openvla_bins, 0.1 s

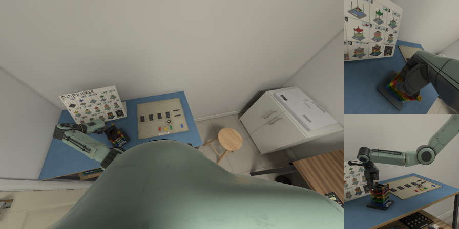R -511 115 850, -1 53 85, 58 -69 43, 12, tips 17 34 149, 21 77 150, 8 53 76, -13 51 69. Base. Camera 941, 0 -53 -85

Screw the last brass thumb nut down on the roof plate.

128 128 128 128 120 116 25 128 128 128 128 128 128 128 127 130 128 127 130 128 128 128
